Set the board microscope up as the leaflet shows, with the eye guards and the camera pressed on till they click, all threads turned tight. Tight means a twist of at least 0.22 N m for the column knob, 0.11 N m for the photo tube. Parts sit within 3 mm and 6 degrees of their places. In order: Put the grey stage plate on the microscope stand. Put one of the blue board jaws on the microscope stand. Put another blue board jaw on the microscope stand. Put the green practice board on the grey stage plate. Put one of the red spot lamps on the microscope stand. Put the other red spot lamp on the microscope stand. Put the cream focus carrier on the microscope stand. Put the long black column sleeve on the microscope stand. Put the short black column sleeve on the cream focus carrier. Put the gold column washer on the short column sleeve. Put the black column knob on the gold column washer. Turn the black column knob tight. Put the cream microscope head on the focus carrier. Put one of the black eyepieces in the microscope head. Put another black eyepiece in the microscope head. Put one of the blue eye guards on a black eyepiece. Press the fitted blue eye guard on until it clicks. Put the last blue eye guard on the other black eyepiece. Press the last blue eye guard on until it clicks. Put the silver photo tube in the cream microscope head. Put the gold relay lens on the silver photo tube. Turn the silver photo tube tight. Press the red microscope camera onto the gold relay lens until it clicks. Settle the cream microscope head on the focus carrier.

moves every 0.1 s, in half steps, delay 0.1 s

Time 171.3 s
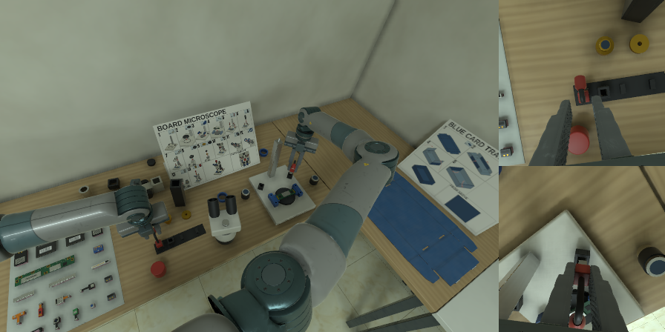C550 R562709419494599484595500469019e589616351 L434697335492598515589500546028e366621280

hold
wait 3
R498496496
hold
hold
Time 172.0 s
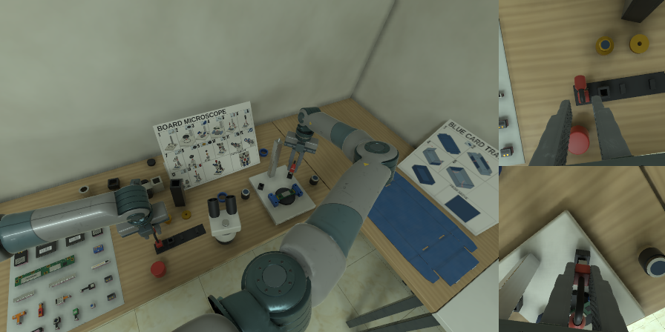C550 R562709419494599484595500469019e589616351 L434697335492598515589500546028e366621280

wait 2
R500500498
R498502496498500500500
R498506496
R498508496
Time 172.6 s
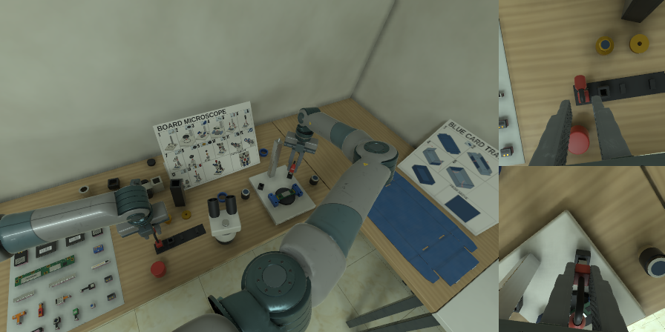C550 R562710419494598483595500469019e589617351 L434697335492598515589500546028e366621280

R500510498
R500510498
R500510498
R500510496
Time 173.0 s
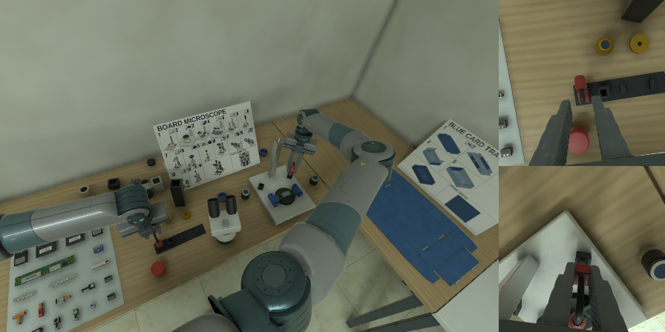C550 R562712419494598483595500469019e588617352 L434697335492598515589500546028e366621280

R500510496
R500510496
R500510498
R500508498
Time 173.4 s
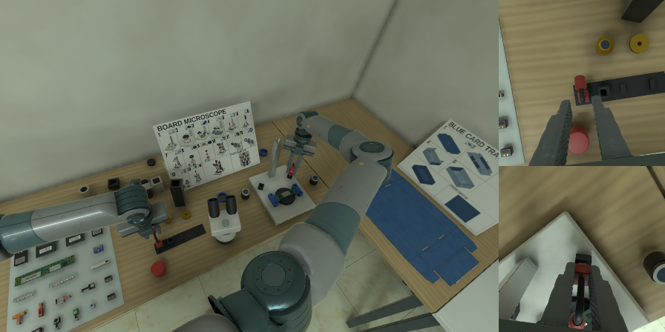C550 R562714419494598483595500469019e588618352 L434697335492598515589500546028e366621280

R500506498
hold
hold
hold
R500496496500500500513 L502516498500498500500
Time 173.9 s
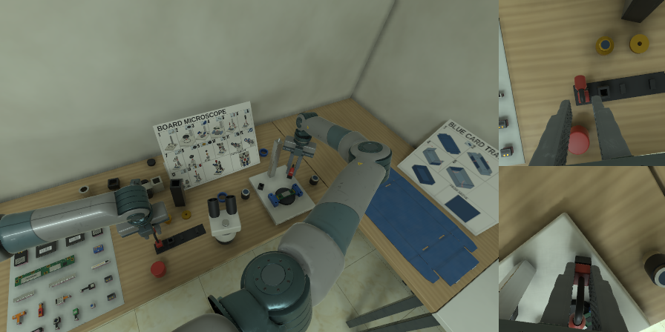C550 R562716419494598483595500469019e587618353 L433697335492598515589500546028e366621280

L502536498
L502564498
L500582498502498500500
L500590498
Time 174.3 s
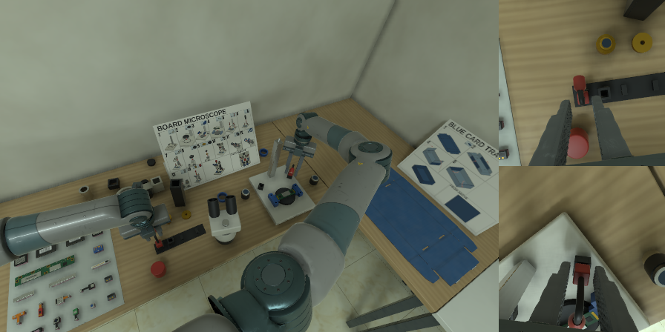C550 R562716419494598483595500469032e587618353 L434703335492599515588500547028e367625281

L500586498
L500566498e512542498
L500546496e508528498
L500524498e504510500
